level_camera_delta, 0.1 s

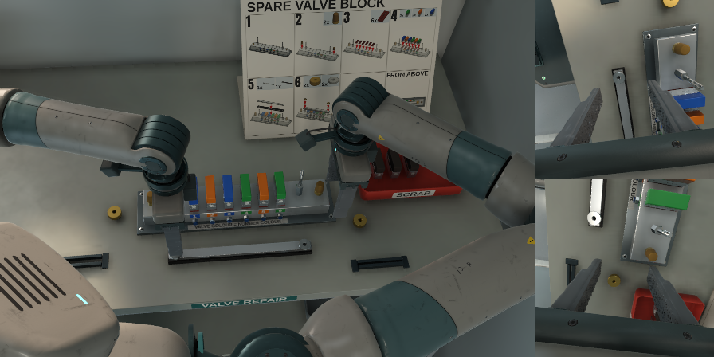R 184 954 610, 0 100 1, -11 -1 99, 70. L -117 958 524, 0 100 1, -11 -1 99, 70. Base. Camera 1854, 4 83 56, 100 -5 0

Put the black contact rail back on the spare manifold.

R456527446499500501500 L495539491499500500500 B500500500
